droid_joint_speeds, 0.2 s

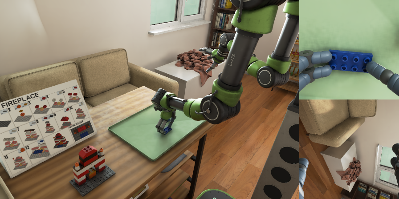R joints 25 -5 115 0 -89 -13, 539 -410 269, 83 -23 -50, 51 -4 86, 126, tips 0 -75 146, 12 74 147, -12 74 147. L joints -12 0 75 41 -68 93, 434 77 13, 0 1 -100, 7 -100 -1, 47, tips 0 33 130, 12 -32 130, -12 -32 130. Torso joints 747. Base. Camera -146 858 751, 58 -64 -50, -72 -69 4

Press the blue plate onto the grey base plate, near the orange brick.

[0.00, 0.00, 0.00, 0.00, 0.00, 0.00, 0.00, 0.000, 0.000, 0.000, 0.000, 0.000, 0.000, 0.000, 0.000, 0.000, 0.00, -0.07, 0.29, -0.05, -0.16, 0.15, 0.74, 0.000, -0.010, -0.007, 0.000, 0.009, 0.002, 0.000, 0.006, 0.002, 0.001, 0.000, 0.000, 0.00]
